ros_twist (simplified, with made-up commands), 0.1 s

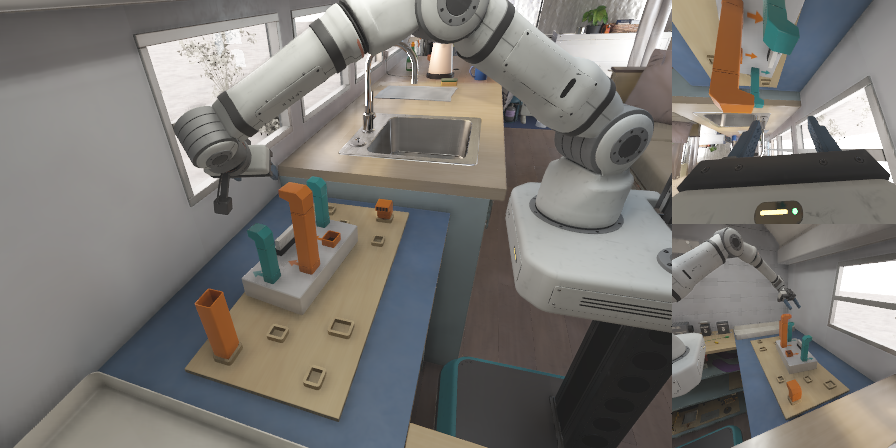R 691 155 322, 18 -75 -63, 97 24 0, 67. Camera 315 735 628, 28 -79 -55, -95 -30 -6

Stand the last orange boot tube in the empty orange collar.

twist: {linear: {x: 0.000, y: 0.147, z: -0.034}, angular: {x: -0.05, y: 0.00, z: 0.67}}
gripper: {position: 0.067}
